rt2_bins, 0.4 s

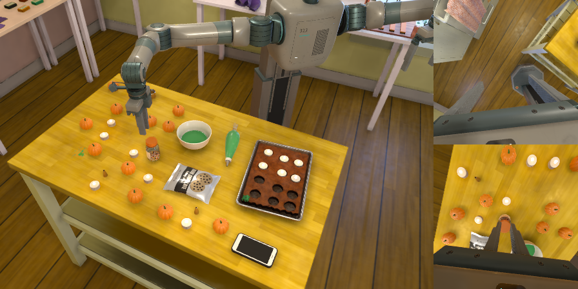R 298 -805 159, 0 1 -100, -87 50 0, 25. L 429 323 323, 0 0 -100, 0 -100 0, 128. Base. Camera 1334 -868 1075, -67 24 -71, 32 95 2

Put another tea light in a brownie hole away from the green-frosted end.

0 113 97 73 128 128 128 204 128 128 128 128 128 128 0 128 128 128
